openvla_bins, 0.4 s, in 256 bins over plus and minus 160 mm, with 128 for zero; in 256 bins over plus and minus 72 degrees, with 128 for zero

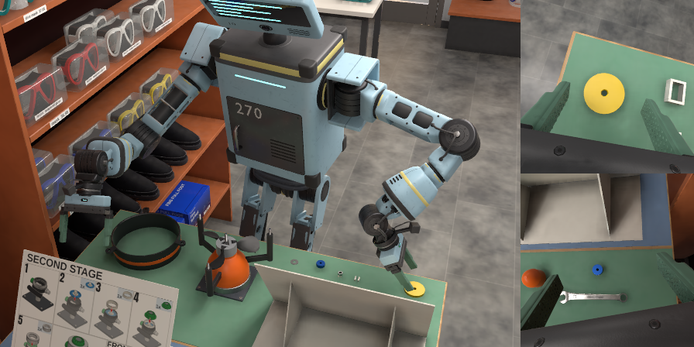R -471 178 1656, -8 100 -4, -99 -7 13, 110. L 421 287 1735, 56 77 30, -31 53 -79, 84. Base. Camera 1259, -1 -83 -56

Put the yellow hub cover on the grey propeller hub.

128 128 128 128 128 128 255 130 130 128 128 128 128 195 128 128 128
